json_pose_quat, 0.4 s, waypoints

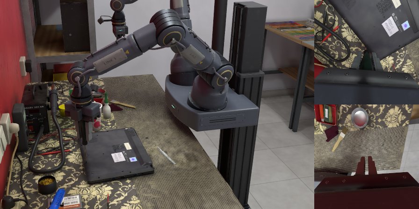R 341 -377 233, 0 0 -100, 0 -100 0, 8. L 563 303 127, 0 0 -100, -78 63 0, 26. Base. Camera 588 1452 747, -22 -89 -41, -97 23 1
{"right": {"position": [0.341, -0.377, 0.233], "rotation": [0.001, -1.000, -0.002, 0.000], "gripper": 0.008}, "left": {"position": [0.563, 0.303, 0.127], "rotation": [0.001, 0.433, -0.902, 0.000], "gripper": 0.026}, "base": [0.000, 0.000, 0.000]}

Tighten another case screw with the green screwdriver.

{"right": {"gripper": 0.009}, "left": {"position": [0.565, 0.303, 0.128], "rotation": [0.001, 0.775, -0.632, 0.000], "gripper": 0.000}}
